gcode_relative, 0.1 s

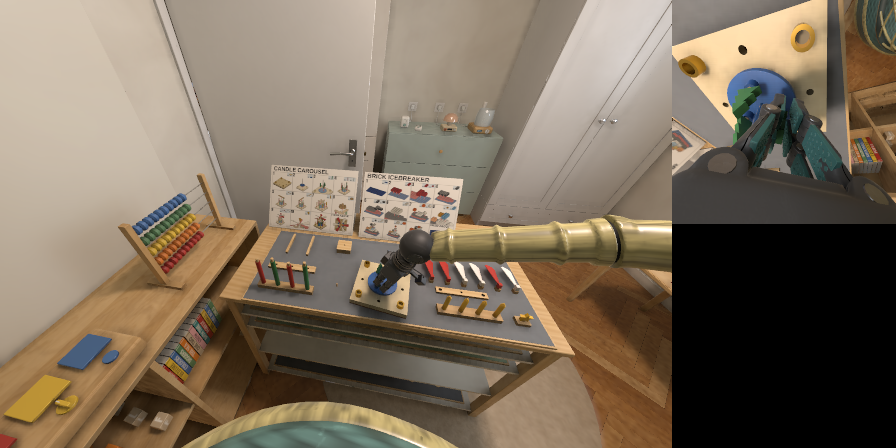R 627 7 89, 17 27 -95, -85 52 0, 9. Base. Camera 133 24 700, 76 22 -61, 28 -96 0

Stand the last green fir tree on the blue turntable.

G91 G1 X0.1 Y-0.3 Z-0.1 A-0.4 B-0.1 C0.0 S19.1
